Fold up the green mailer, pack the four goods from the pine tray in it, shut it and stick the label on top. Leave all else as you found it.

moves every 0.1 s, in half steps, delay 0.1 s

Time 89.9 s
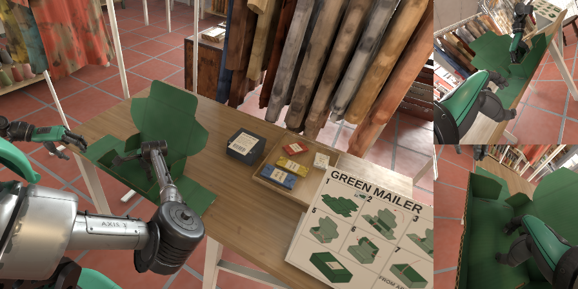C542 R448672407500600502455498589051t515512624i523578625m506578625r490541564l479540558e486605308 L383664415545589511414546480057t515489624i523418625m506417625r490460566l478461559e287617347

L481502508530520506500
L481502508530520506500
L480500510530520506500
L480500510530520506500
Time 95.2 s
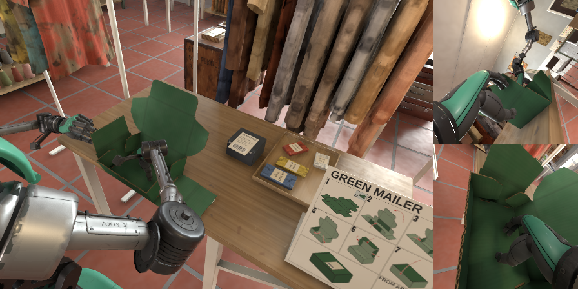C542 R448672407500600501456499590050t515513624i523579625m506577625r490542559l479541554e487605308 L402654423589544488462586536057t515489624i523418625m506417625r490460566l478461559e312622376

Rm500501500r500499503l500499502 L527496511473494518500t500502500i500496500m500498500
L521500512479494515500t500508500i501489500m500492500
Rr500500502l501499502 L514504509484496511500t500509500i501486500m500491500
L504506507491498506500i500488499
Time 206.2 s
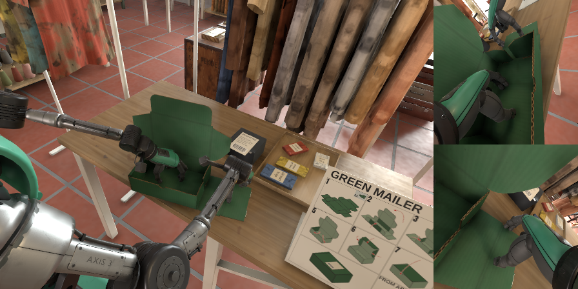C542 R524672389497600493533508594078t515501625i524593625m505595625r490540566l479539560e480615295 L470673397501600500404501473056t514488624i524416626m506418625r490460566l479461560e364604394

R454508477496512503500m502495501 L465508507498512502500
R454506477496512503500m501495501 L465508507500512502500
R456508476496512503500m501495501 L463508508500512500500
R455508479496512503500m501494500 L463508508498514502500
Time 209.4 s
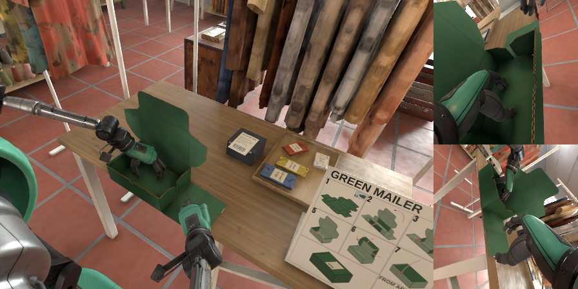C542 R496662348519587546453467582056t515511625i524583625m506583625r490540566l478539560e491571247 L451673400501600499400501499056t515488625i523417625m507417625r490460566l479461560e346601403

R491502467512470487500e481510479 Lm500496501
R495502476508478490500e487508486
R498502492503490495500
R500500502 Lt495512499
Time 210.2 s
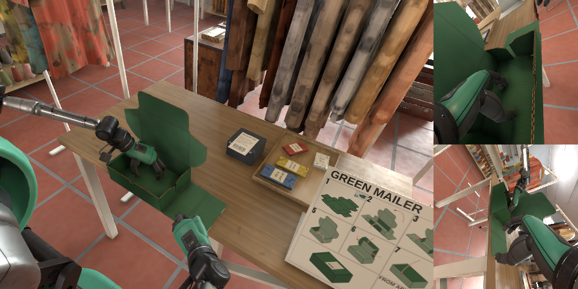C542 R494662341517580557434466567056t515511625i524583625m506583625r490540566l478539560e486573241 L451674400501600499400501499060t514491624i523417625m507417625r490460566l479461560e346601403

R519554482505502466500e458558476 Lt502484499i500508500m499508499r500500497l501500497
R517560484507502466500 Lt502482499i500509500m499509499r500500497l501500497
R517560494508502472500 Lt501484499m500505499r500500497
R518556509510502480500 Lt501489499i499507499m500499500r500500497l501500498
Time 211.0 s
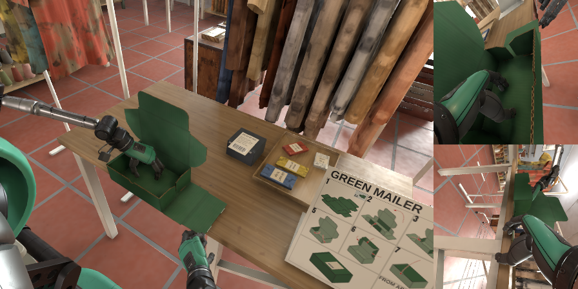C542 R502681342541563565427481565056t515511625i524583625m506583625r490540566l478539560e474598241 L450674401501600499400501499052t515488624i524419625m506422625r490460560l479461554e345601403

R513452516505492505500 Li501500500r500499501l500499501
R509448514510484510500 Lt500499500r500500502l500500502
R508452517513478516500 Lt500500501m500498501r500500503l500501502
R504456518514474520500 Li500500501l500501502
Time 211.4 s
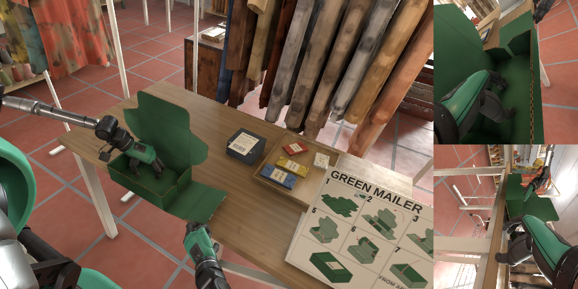C542 R504674345537561570424477560056t515511625i524583625m507583625r490540566l478539560e478594242 L450674401501600499400501499053t515487624i523418625m506420625r490459560l479460554e345601403

R502460520515472521500 Lt500501501r500500502
R499464523515472521500 Li500499500l500500502
R493468528513472524500m498500501 Lr500500502
R490470529513474524500
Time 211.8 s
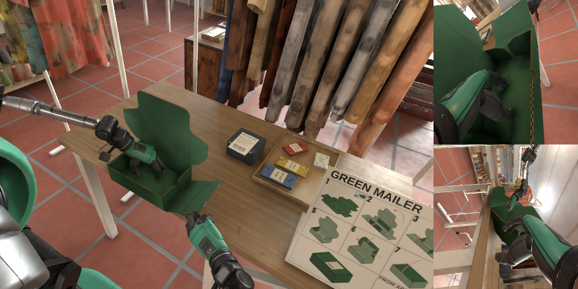C542 R503664350511555583417459538056t515511625i524583625m507583625r490540566l478539560e483594249 L450674401501600499400501499053t515487624i523419625m506419625r491459563l478461557e345601403

R486472531512474526500
R482476532508476529500
R481478535504478530500m499501500
R478482533500480531500
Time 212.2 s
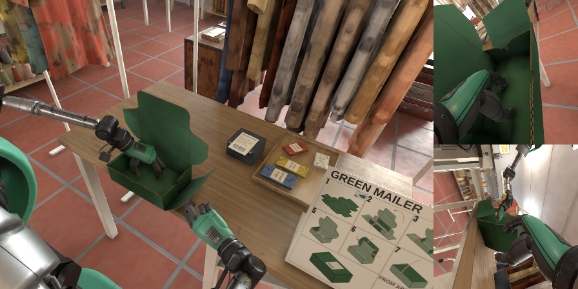C542 R498658356484547587421441517056t515511625i524583625m505582626r490540566l478539560e485601259 L450674401501600500400501499053t515487624i523419625m506419625r491459565l478461558e345600403

R476486532496482531500m500502499
R476488532492486532500
R475488530486492533500m501502499
R473490528482496532500
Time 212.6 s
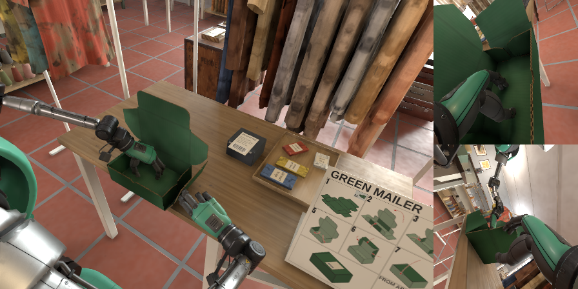C542 R493654361464542583433426508056t515511625i524583625m505582625r490540566l478539560e485607269 L450674401501600500400501499053t515487624i523419625m506419625r491459565l478461558e345600403

R475492528477498529500m501500500
R483494528475498526500
R492496530472496522500
R497494533471496518500t500499499i500502500
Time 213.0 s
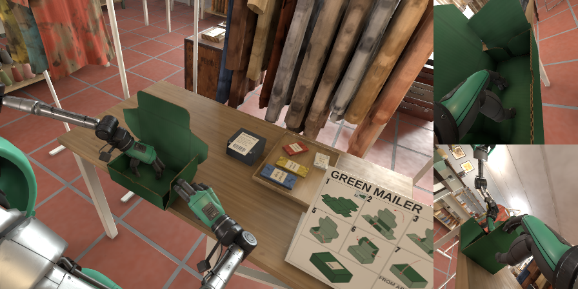C542 R486652367449545574453414520056t515511625i524582625m506584625r490540566l478539560e485608272 L450674401501600500400501499053t515487624i523419625m506419625r491459565l478461558e345600403

R502496528472496514500t500493499i500509500m500506500
R504500522478496511500t500490500i500514500m500509501
R507506513487498507500i500513499m500508500
R507510505495500503500i500509499
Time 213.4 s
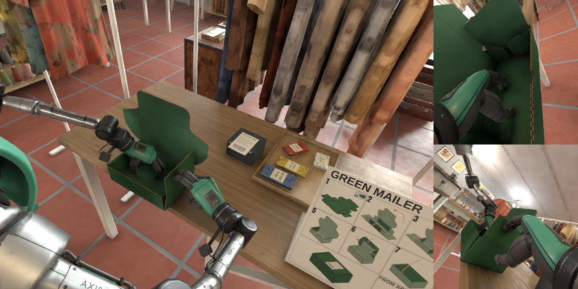C542 R485651373441552562462415536069t515506624i524590626m506589625r490540566l478539560e487607276 L450674401501600500400501499053t515487624i523419625m506419625r491459565l478461558e345600403

R508510498m500501500
R507512496i500502500
Ri500499500
Ri500497501
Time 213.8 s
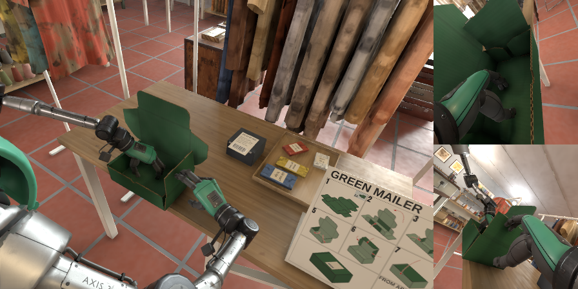C542 R487653372440553561463415538079t515501625i524599625m506593625r490540566l478539560e487608278 L450674401501600500400501499053t515487624i523419625m506419625r491459565l478461558e345600403

Ri500496501
Ri500496501
Ri500496500
hold
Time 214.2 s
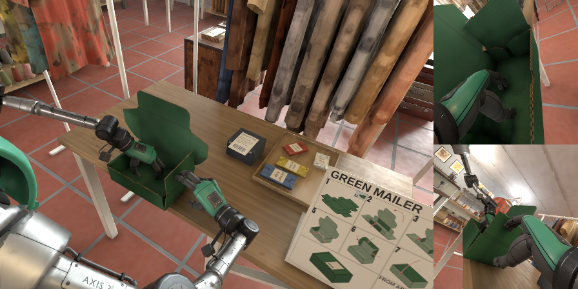C542 R487653372440553561463415538078t515501625i524595625m506592625r490540566l478539560e487608278 L450674401501600500400501499053t515487624i523419625m506419625r491459565l478461558e345600403

R503504504i500498500
hold
R503502504
hold
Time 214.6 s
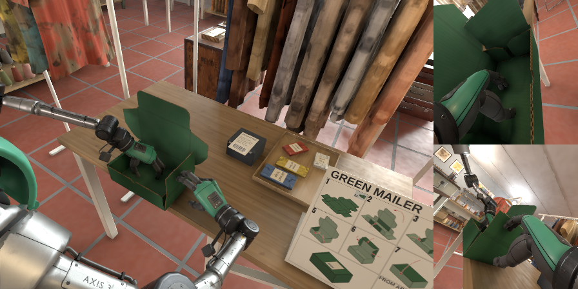C542 R487654372440553561463415538076t515501625i523592625m506592625r490540566l478539560e487608279 L450674401501600500400501499053t515487624i523419625m506419625r491459565l478461558e345600403

hold
R501502504i500501500
Rt500498500i500503500m500501500r500500501
Rt500494500i499506500m499505500r500499515l501498506
Rt500490499i498512499m498510500r498510540l501502528
Rt500490499i498511499m498512500r496545552l497527546
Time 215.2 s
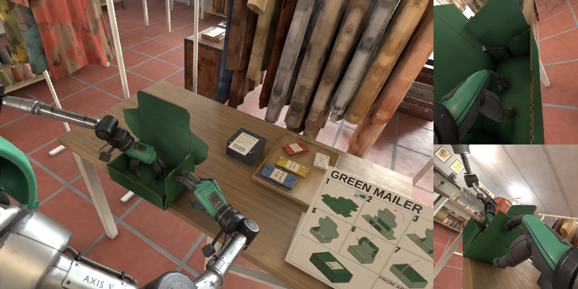C542 R487654372440553561463415538080t515499625i523594626m506594625r490539570l479538561e487608279 L450674401501600500400501499053t515487624i523419625m506419625r491459565l478461558e345600403

Rt500493499r496559538l492556538
Ri499503499r499552514l492556515
Rr501527500l497534497
Ri500502499r501512498l501512495
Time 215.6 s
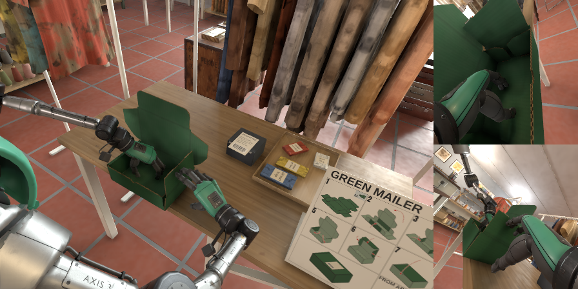C542 R487654372440553561463415538096t515489623i521604625m504605626r486588624l473579611e487608279 L450674401501600500400501499053t515487624i523419625m506419625r491459565l478461558e345600403

Rl501509495
hold
Ri500502500l499506497
hold
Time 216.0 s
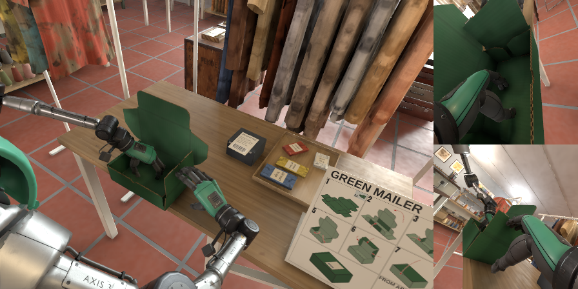C542 R487654372440553561463415538096t515488623i521606624m504606626r487606622l473601604e487608279 L450674401501600500400501499053t515487624i523419625m506419625r491459565l478461558e345600403

hold
R497500507t500508502i500496502m500497500r500496500l500496502
R494498511t500513501i500491501m500491499r500491500l500491504
R493498514t500515501i500488501m500489500r500489500
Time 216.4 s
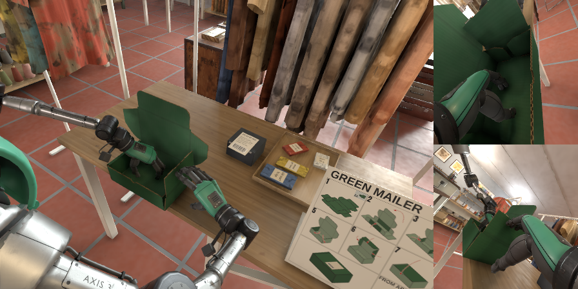C542 R487654372440553561463415538096t515488623i521606624m504606626r487606622l472604602e487608279 L450674401501600500400501499053t515487624i523419625m506419625r491459565l478461558e345600403

R493498514t500511500i500487500m500488500r500489500l500496502
R493498514t500503500i500489500m500488500r500489500l500494503
R493498514t500504500i500495500m500495500r500496500l500492503
R493498514i501496500m500495500r500496500
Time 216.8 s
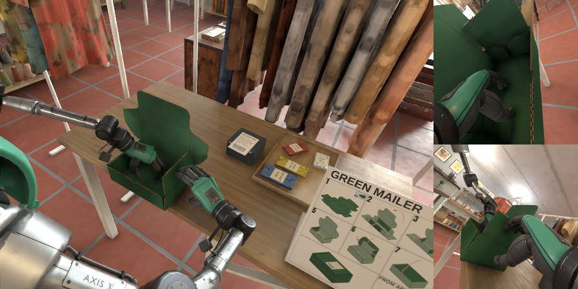C542 R485653375440553561463415538070t515505625i520589625m504590625r487591622l472595607e487608279 L450674401501600500400501499053t515487624i523419625m506419625r491459565l478461558e345600403

R491500514498498500500t500507500m499500500l500497501
R488500519495496497500t501515499i500493500m500497500
R482502522491494494500t501520498i500490500m500495500
R477508525483492489500t500495500i500502500m500499500
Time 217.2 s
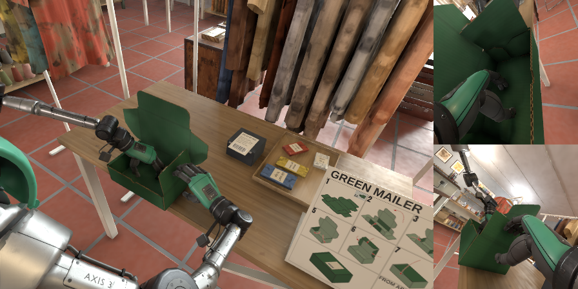C542 R482652378440554559462416538057t515513625i521584625m504587625r487587622l472588609e487608281 L450674401501600500400501499053t515487624i523419625m506419625r491459565l478461558e345600403

R473510526478488484500t499490500i500503500m500498500r500497500l500498500
R476512523478490480500i500505500
R481512518477492476500t500497500m500499500
R488512513476494472500i500503500
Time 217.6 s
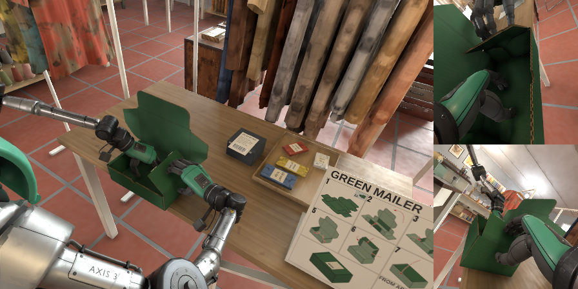C542 R477654382442566548452425545056t515512624i521582625m504584625r487585622l472586610e489605283 L450674401501600500400501499053t515487624i523419625m506419625r491459565l478461558e345600403

R494512509476496470500t500504500i500497500m500498500r500497500l500498500
R495514507476496472500t500505500i500495500m500495500r500495500l500496500
R497514507478494474500i500495500r500495500
R499516506480494473500t500503500i500498500m500499500l500497500
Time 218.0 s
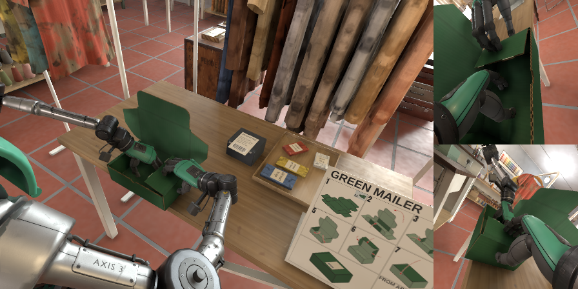C542 R475658383458585530435448555054t515513624i521582625m504582625r487582622l472584610e493600284 L450674401501600500400501499053t515487624i523419625m506419625r491459565l478461558e345600403

R501514506483496475500t500506500i500497500m500499500r500496500l500496500
R501512504483496479500i500498500
R503510504486494480500
R503512504486494482500m500499500
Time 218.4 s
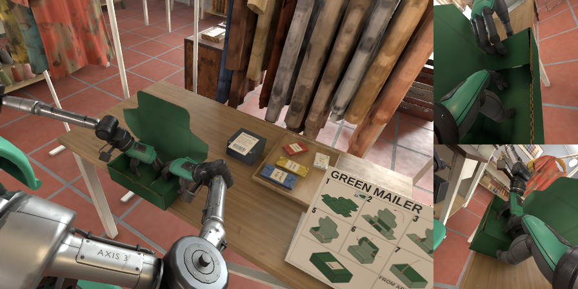C542 R475661384473595517425468558045t515519624i521578625m504580625r487578622l472579610e496596287 L450674401501600500400501499053t515487624i523419625m506419625r491459565l478461558e345600403

R503512504486494482500
R505512503488494482500
R504512501488494482500t500505499i500496500m500496500l501499500
R506512501488494482500l501496500
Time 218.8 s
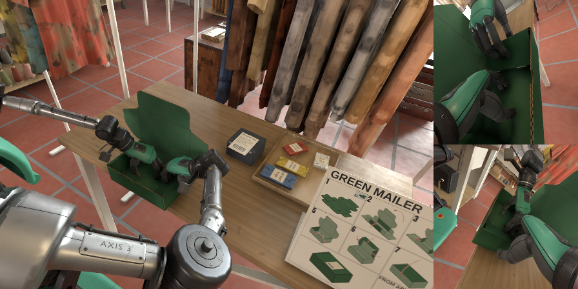C542 R476662384486599508419484556044t515520624i521578625m504580625r487577622l472578610e497594290 L450674401501600500400501499053t515487624i523418625m506419625r491459565l478461558e345600403

R508512500488492482500i500496500m500496500l500495500
R508514498489492484500t500503500i500496500m500496500r500499500l500495500
R506514499491494487500i500496500r500499500
R506516499494496491500t500503500i500496500m500497500r500499500l500498500
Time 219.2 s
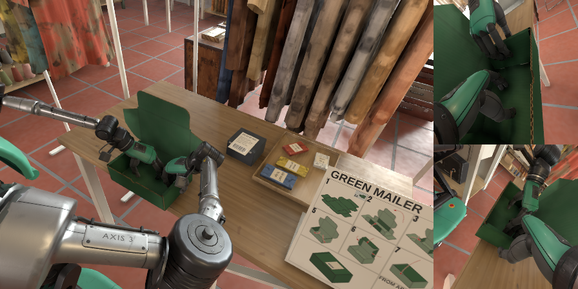C542 R477664383500600500415500552035t515525623i521575625m504576625r487576622l472573610e497592294 L450674401501600500400501499053t515487624i523418625m506419625r491459565l478461558e345600403

R504518501496496493500i500496500m500497500r500499500l500498500
R504520501t500503499i500495499m500497500r500498500l500498500
R504522499498500498500t500503499m500497500
hold
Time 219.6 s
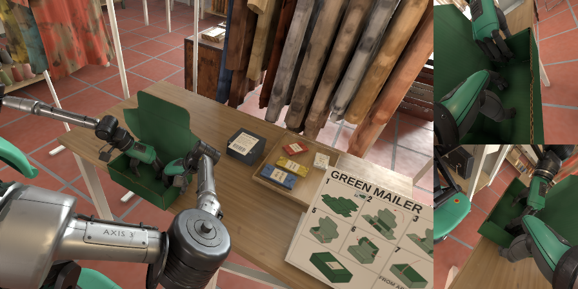C542 R477666383505600498413505550031t515528623i521574626m504574625r487575622l472571610e497593296 L450674401501600500400501499053t515487624i523418625m506419625r491459565l478461558e345600403

R507514496498500498500t500501500r500498500
hold
hold
Rr500498499
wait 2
R509510496r500499500
hold
